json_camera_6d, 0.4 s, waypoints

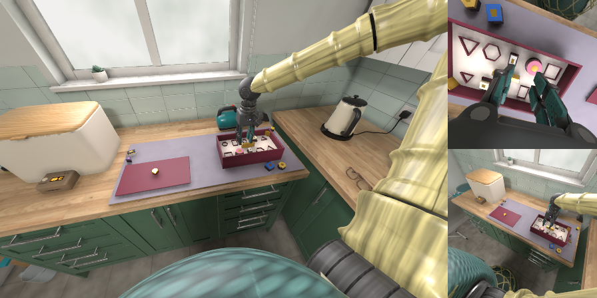R 97 -51 717, 0 74 67, -97 16 -18, 40. Base. Head -20 42. Camera 582, 0 -74 -67
{"arm": {"position": [0.097, -0.051, 0.717], "rotation": [0.240, 0.655, -0.716, -0.971, 0.160, -0.179], "gripper": 0.040}, "base": [0.000, 0.000, 0.000], "head": [-0.354, 0.736]}

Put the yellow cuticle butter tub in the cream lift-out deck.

{"arm": {"position": [0.194, -0.125, 0.796], "rotation": [0.336, 0.633, -0.698, -0.942, 0.225, -0.250], "gripper": 0.026}, "base": [0.000, 0.000, 0.000], "head": [-0.354, 0.736]}
